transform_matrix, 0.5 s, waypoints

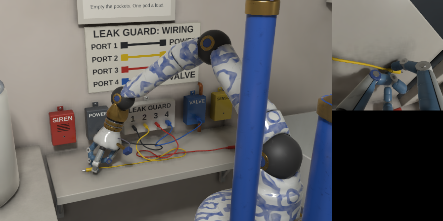R 449 396 1, -3 37 -93, -6 93 37, 26, tips 0 29 102, 15 9 132, -15 9 133. Camera -657 500 613, 90 -27 -35, -29 -96 1
matrix: -0.998 -0.057 -0.026 0.449 -0.063 0.929 0.366 0.396 0.004 0.367 -0.930 0.001; gripper: 0.026; thumb: 0.000 0.029 0.102; index: 0.015 0.009 0.132; middle: -0.015 0.009 0.133

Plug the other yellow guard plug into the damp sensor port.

matrix: -0.998 -0.057 -0.026 0.448 -0.063 0.929 0.366 0.395 0.003 0.367 -0.930 0.000; gripper: 0.004; thumb: 0.000 0.028 0.101; index: -0.001 0.000 0.122; middle: 0.000 0.000 0.122
